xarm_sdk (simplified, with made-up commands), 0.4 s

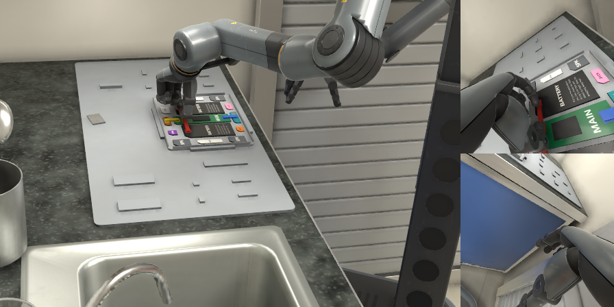R 231 -139 767, 0 0 -100, 98 17 0, 96, tips 17 -13 122, 29 106 123, 6 107 125, -18 107 121. L 449 201 834, 0 0 -100, -72 70 0, 13, tips 17 -25 108, 26 -67 109, 6 -44 75, -13 -40 67. Camera -101 1579 1546, 26 -84 -48, -94 -32 5
right.set_servo_cartesian([230.7, -139.3, 767.2, -180.0, 0.2, 100.0])
right.set_gripper_position(850)
right.move_thumb(16.8, -12.8, 121.9)
right.move_index(29.1, 106.0, 123.5)
right.move_middle(5.6, 107.1, 124.6)
right.move_ring(-18.0, 106.8, 121.1)
left.set_servo_cartesian([449.4, 200.7, 834.0, -179.9, 0.1, -134.3])
left.set_gripper_position(119)
left.move_thumb(17.4, -25.4, 107.6)
left.move_index(25.8, -67.2, 109.0)
left.move_middle(5.6, -43.6, 74.8)
left.move_ring(-13.1, -40.0, 66.7)

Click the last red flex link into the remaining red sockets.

right.set_servo_cartesian([230.6, -139.3, 767.1, -180.0, 0.2, 100.0])
right.move_thumb(16.8, -12.7, 121.9)
right.move_index(29.1, 105.9, 123.5)
right.move_middle(5.6, 107.0, 124.6)
left.set_servo_cartesian([449.1, 199.6, 820.3, -180.0, 0.1, -134.3])
left.set_gripper_position(120)
left.move_thumb(16.7, -25.8, 107.4)
left.move_index(25.6, -67.3, 109.0)
